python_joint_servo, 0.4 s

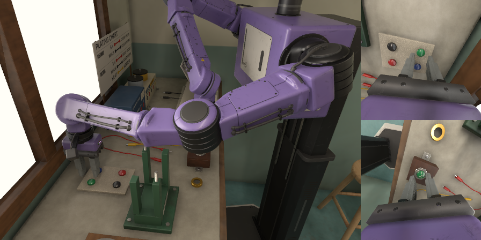R joints 117 -3 57 118 88 57 -16, 285 48 882, 0 0 -100, 95 33 0, 26. L joints 70 14 106 50 35 104 80, 634 123 854, 0 0 -100, 98 -20 0, 32. Torso joints 774. Base. Camera 431 726 1377, -10 -85 -51, -99 11 1
right.servo_j([2.045, -0.056, 0.994, 2.051, 1.530, 0.990, -0.286])
right.gripper.move(0.026)
left.servo_j([1.219, 0.241, 1.855, 0.875, 0.616, 1.809, 1.400])
left.gripper.move(0.032)
torso.move(0.774)
base.move(0.000, 0.000, 0.000)

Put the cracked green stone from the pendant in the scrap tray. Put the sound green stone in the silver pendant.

right.servo_j([1.997, -0.089, 0.949, 2.024, 1.485, 0.951, -0.244])
left.servo_j([1.192, 0.230, 1.859, 0.840, 0.617, 1.767, 1.397])
